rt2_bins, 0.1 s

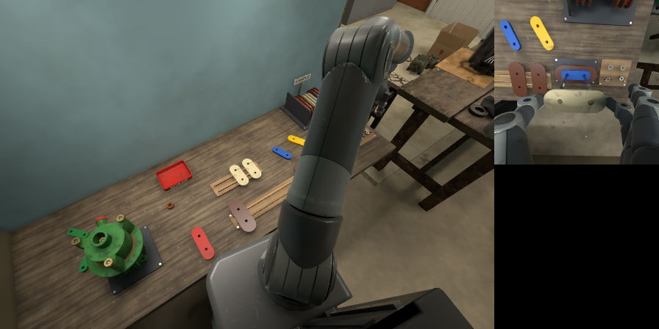R 460 -534 216, 0 -1 -100, 18 -98 1, 109, tips 0 -69 176, 30 99 175, 0 63 178, -30 95 176. Base. Head -23 55. Camera 7 128 853, 53 -22 -82, -39 -92 0

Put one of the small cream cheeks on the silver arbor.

0 132 129 125 127 129 129 98 128 128 128 128 128 128 128 128 128 128 128 128 128 128 128 128 128
